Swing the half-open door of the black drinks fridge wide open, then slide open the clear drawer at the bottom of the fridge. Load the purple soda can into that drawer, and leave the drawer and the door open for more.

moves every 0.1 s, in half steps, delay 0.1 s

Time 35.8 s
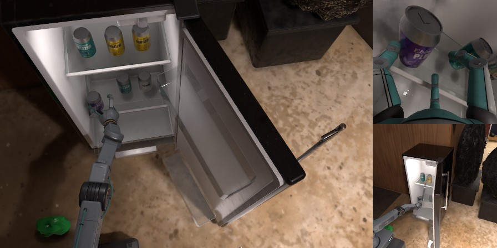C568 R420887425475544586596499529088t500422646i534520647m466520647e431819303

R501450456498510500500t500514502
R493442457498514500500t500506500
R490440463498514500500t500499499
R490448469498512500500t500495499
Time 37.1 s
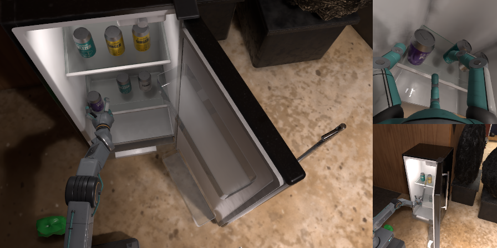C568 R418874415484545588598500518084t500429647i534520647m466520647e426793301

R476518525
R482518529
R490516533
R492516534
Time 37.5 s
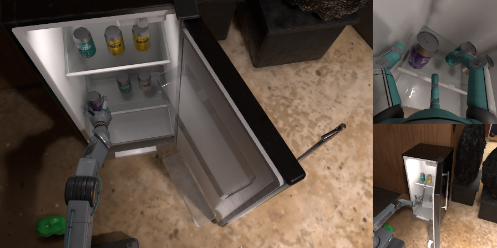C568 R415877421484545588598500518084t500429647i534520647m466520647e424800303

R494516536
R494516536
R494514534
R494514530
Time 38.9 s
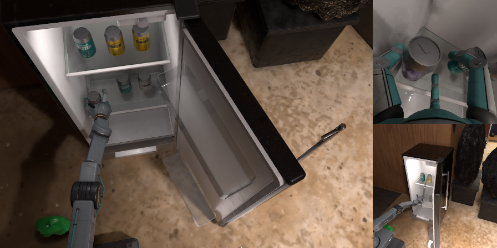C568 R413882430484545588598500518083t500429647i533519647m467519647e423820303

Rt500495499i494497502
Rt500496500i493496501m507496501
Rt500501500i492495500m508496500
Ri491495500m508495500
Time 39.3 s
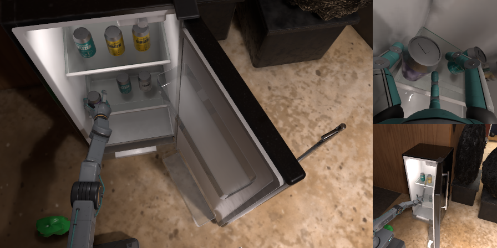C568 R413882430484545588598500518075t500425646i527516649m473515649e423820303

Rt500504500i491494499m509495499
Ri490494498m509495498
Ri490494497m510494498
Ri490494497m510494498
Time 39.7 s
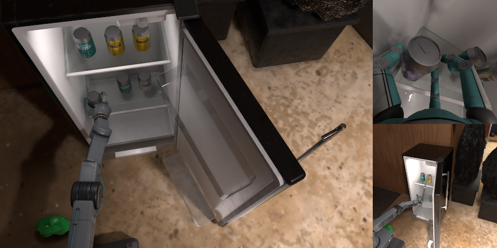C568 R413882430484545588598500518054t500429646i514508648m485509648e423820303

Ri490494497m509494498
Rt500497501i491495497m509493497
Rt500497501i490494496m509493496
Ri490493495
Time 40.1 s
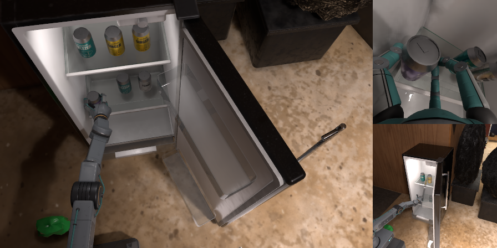C568 R413882430484545588598500518045t500425646i506504646m492505646e423820303

Rt500499501i490493494
Rt500499500i490494493m512493492
Rt500515502i493496495m510495494
Rt500519502m508496494
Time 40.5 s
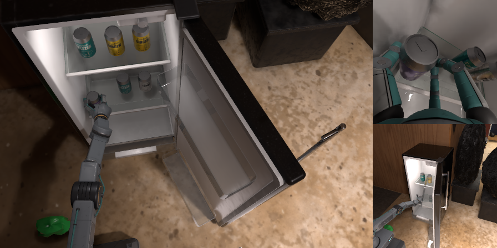C568 R414882430485545588598500518044t500423647i505502645m493503646e423820303

Ri494497495
Ri493495494m509494494
Rt500513502i492492493m511491492
Rt500512502
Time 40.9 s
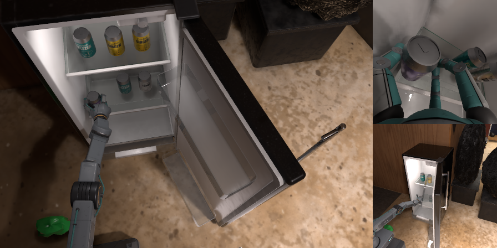C568 R413882430484545588598500518042t500430647i505506645m493506646e423820303

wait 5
R500496498
hold
hold
R504482492
R511470485500498500500
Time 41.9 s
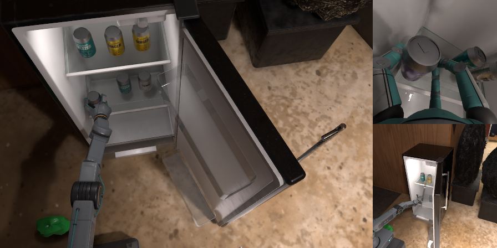C568 R413882430484545588598500518042t500430647i505506645m493506646e423820303

R520458469498490498500
R527458452496480498500
R532468434492468498500
R533480422490460497500
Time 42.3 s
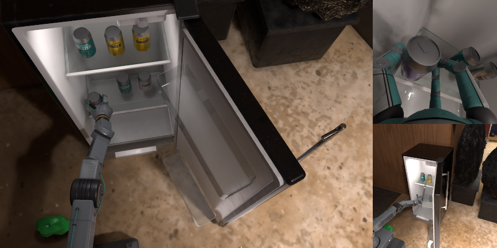C568 R416877425480546586597498524042t500430647i505506645m493506646e428805303

R531490416488454495500
R531496414486452495500
R531506414484452495500
R531520418486454495500
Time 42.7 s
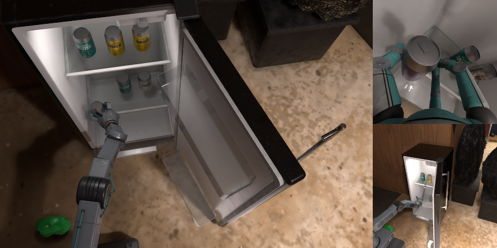C568 R421876412461552576588497547042t500430647i505505645m493506646e438796301

R524552435488464497500
R516580459492476500500
R509604479
R505612490
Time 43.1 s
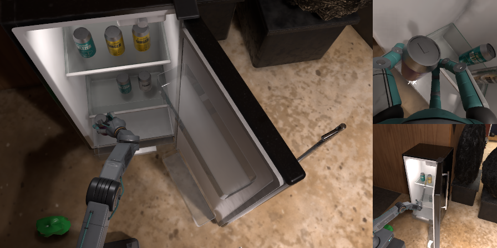C568 R424887402449557564578499563042t500430647i505506645m493506646e444803301

R502616496
R500610498
R500590498
R500566498500500500500
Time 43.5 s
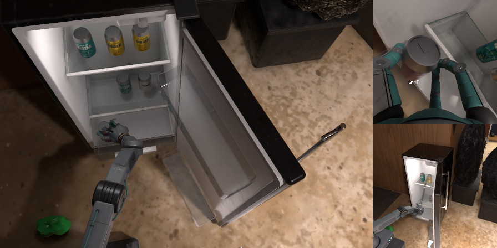C568 R425904402448557563577499564042t500430647i505506645m493506646e444821301

R500546498
R500534498
R500524498
R500518500
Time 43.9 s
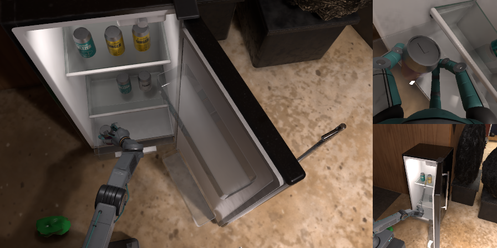C568 R425913402448557563577499564042t500430647i505506645m493506646e444830300

hold
R500504498
hold
hold
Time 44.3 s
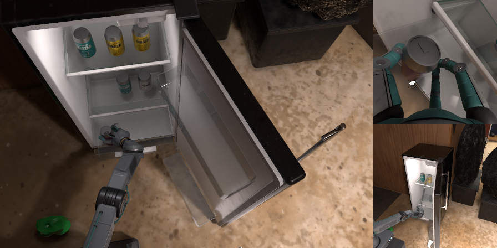C568 R425914402448557563577499564042t500430647i505505645m493506646e444832299

hold
R500498500
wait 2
Rt500506501i496496497m505495496
Rt500500501i499500500m501500500
R500496500t500498500i503501500m497501500
R500492500t500496500i504502500m496502500
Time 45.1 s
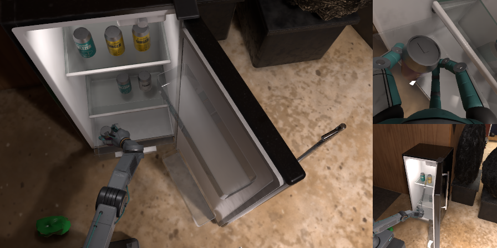C568 R425914402448557563577500564045t500427647i506506645m493507646e444832299

R500476496t500492499i515508501m485507500
R500454492t500487498i534518501m466518500
R503430488t500490499i551527501m453526502
R503414482t500496500i550527501m452526501
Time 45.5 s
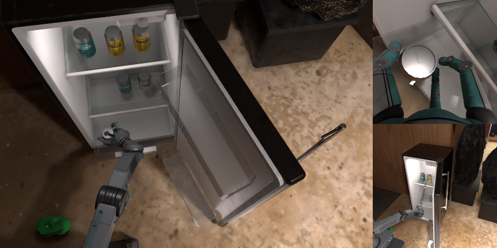C568 R425910401448557564577499564081t500417646i526517647m473517647e444824301

R504404472498500502500i533518500m468518500
R506398460498502504500t500502501i519511498m480511498
R509394444496504506500m491505498
R510392428494506508500i504502499
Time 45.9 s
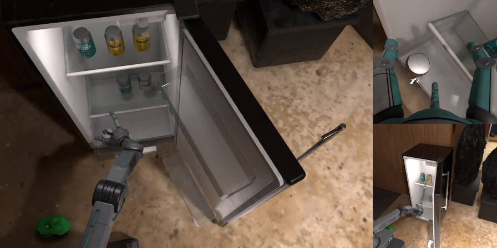C568 R426895397448557564578501563142t500415646i569540647m431540648e446802300

R513394421492506508500t500501500
R513398417492506508500t500502500
R513408423494506508500
R510420432494506508500
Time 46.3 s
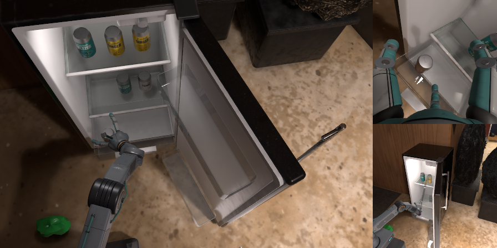C568 R428879384448557564580506559142t500417646i571541647m429541647e448780294

R507436444496504506500
R506448458496502506500
R504466472
R503482486498500502500
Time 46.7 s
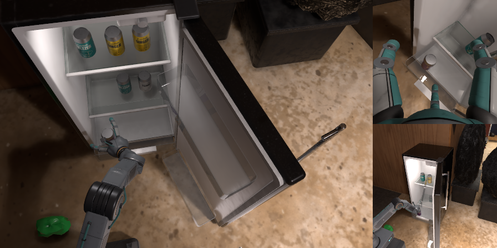C568 R430868375448557564581511557142t500418646i571541647m429541647e448769289

hold
hold
hold
hold
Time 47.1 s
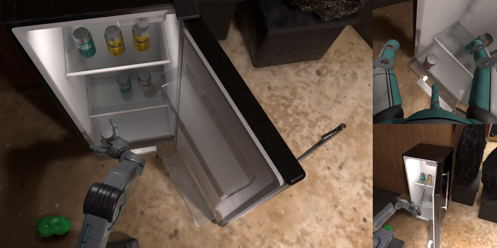C568 R430867374448557563581511557142t500418646i571541647m429541647e449768289

hold
hold
hold
hold
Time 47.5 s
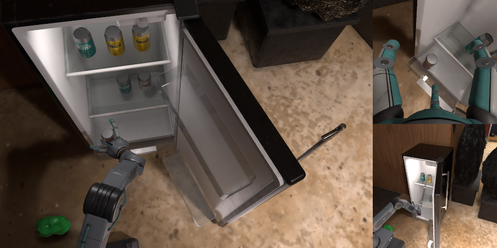C568 R430867374448557563581511557142t500418646i571541647m429541647e449768289

hold
hold
hold
hold
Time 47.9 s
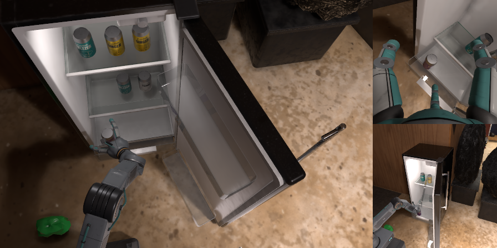C568 R430867374448557563581511557142t500418646i571541647m429541647e449768289

done
